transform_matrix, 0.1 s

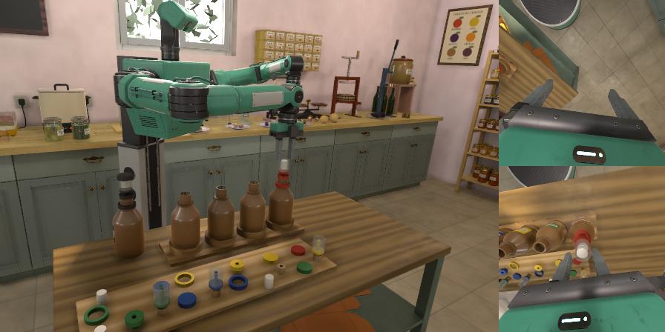R 600 -90 277, 0 0 -100, 55 83 0, 40. L 462 385 381, 0 0 -100, 0 100 0, 110. Base. Camera 929 -1141 578, -38 87 -30, 91 41 4
right matrix: -0.833 0.553 0.000 0.600 0.553 0.833 -0.003 -0.090 -0.001 -0.002 -1.000 0.277; gripper: 0.040
left matrix: -1.000 0.000 -0.001 0.462 0.000 1.000 -0.002 0.385 0.001 -0.002 -1.000 0.381; gripper: 0.110
base: 0.000 0.000 0.000

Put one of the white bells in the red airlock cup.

right matrix: -0.833 0.553 0.000 0.600 0.553 0.833 -0.002 -0.090 -0.001 -0.001 -1.000 0.277; gripper: 0.043
left matrix: -1.000 0.000 -0.001 0.462 0.000 1.000 -0.001 0.385 0.001 -0.001 -1.000 0.381
